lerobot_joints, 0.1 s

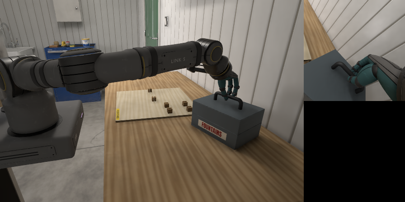R joints 50 81 89 66 -78 44 -6, 690 -61 139, 20 6 -98, 91 35 21, 6, tips 12 29 104, 17 47 105, 3 48 106. Torso joints 521. Base. Camera 303 -577 370, 20 90 -39, 97 -23 -1
{"j1.pos": 49.9, "j2.pos": 81.4, "j3.pos": 89.2, "j4.pos": 66.0, "j5.pos": -78.0, "j6.pos": 43.8, "j7.pos": -6.5, "grip.pos": 7, "thumb_x.pos": 11.7, "thumb_y.pos": 29.3, "thumb_z.pos": 104.1, "index_x.pos": 17.3, "index_y.pos": 47.4, "index_z.pos": 104.9, "middle_x.pos": 2.7, "middle_y.pos": 47.6, "middle_z.pos": 105.6, "t1.pos": 520.8, "forward.pos": 0.0, "left.pos": 0.0, "turn_left.pos": 0.0}

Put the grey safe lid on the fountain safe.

{"j1.pos": 49.9, "j2.pos": 81.5, "j3.pos": 89.1, "j4.pos": 66.0, "j5.pos": -78.0, "j6.pos": 43.7, "j7.pos": -6.6, "grip.pos": 7, "thumb_x.pos": 11.7, "thumb_y.pos": 28.3, "thumb_z.pos": 104.1, "index_x.pos": 17.3, "index_y.pos": 47.9, "index_z.pos": 105.5, "middle_x.pos": 2.8, "middle_y.pos": 47.6, "middle_z.pos": 105.7, "t1.pos": 520.9, "forward.pos": 0.0, "left.pos": -0.2, "turn_left.pos": 0.0}
